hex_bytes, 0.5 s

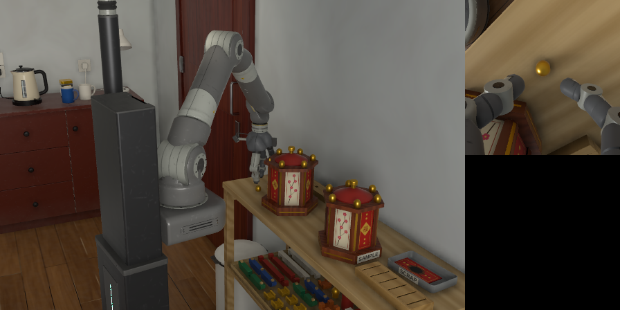R 99 760 1957, 0 100 -1, 32 1 95, 40, tips 0 -32 176, 30 121 160, 0 31 178, -30 125 157. Base. Camera 826, 0 33 94, 100 0 0

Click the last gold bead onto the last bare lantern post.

81981087B8107FC78ABC68008008008007F080E800800800800800800800800800
